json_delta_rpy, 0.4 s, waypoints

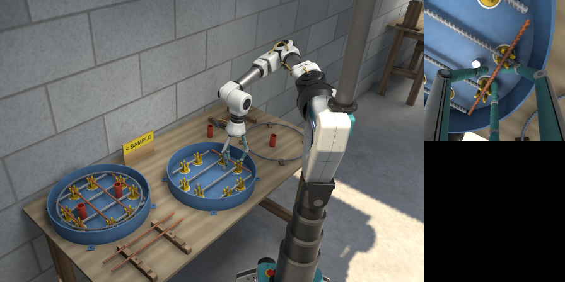R 301 -281 28, 7 8 -99, -63 -77 -11, 29, tips 0 -20 199, 17 10 199, -19 11 199. Base. Camera 354 1059 1073, 2 -82 -57, -100 -5 4

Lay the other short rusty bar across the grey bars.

{"arm": {"position": {"x": -1.9, "y": -21.6, "z": 48.2}, "rotation": {"roll": -0.4, "pitch": 0.0, "yaw": -2.8}, "thumb": {"thumb_x": 0.0, "thumb_y": -0.2, "thumb_z": 0.1}, "index": {"index_x": -0.1, "index_y": 0.4, "index_z": -0.1}, "middle": {"middle_x": 0.4, "middle_y": -0.9, "middle_z": -0.2}}, "base": {"forward": 0.0, "left": 0.1, "turn_left": 0.0}}
